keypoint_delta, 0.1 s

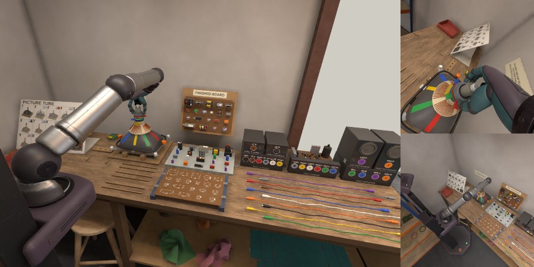R -334 453 1111, 0 100 0, -99 0 15, 47, tips 15 15 125, 24 77 125, 6 77 125, -10 40 63, -21 40 57. Base. Camera 708, 1 46 89, 100 -3 0

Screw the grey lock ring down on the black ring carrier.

R500496499510501499492501502t500496500i500504500m500505500r500500502l500500501 B500500500
